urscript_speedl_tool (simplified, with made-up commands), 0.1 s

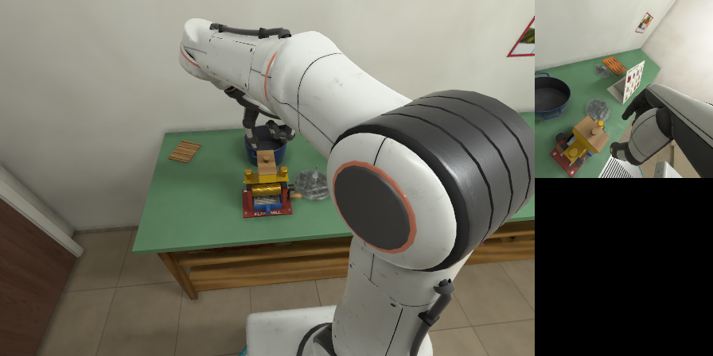R 10 438 532, 0 100 0, 94 0 33, 37, tips 21 26 177, 21 107 178, 9 62 105, -14 57 94, -30 55 85. Base. Head -5 48. Camera 767, 0 74 67, 100 0 0

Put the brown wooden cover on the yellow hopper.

halt
